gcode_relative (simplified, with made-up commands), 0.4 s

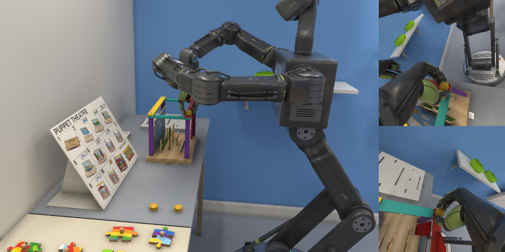R 442 -260 1027, 0 -1 -100, -34 -94 1, 18, tips 15 30 124, 24 63 126, 6 64 125, -10 43 56, -22 42 51. L 441 10 1027, -1 0 -100, 78 63 0, 20, tips 15 -30 124, 24 -64 124, 6 -64 125, -10 -43 56, -22 -42 51. Base. Camera 302 1310 1413, 10 -94 -32, -99 -11 2

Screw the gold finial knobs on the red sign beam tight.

T1 G91 G1 X-0.3 Y-0.4 Z0.3 A0.1 B0.0 C7.9 S29.3
T1 M100 (thumb) -2.2 -18.3 3.5
T1 M100 (index) 1.7 16.2 2.8
T1 M100 (middle) 0.0 10.3 1.4
T1 M100 (ring) 0.1 -0.6 1.1
T2 G91 G1 X-0.3 Y-0.5 Z0.8 A-0.2 B-0.2 C7.8 S29.9
T2 M100 (thumb) 0.8 13.9 2.0
T2 M100 (index) 0.4 -9.6 1.1
T2 M100 (middle) 0.0 -10.8 2.1
T2 M100 (ring) 0.1 0.6 1.1
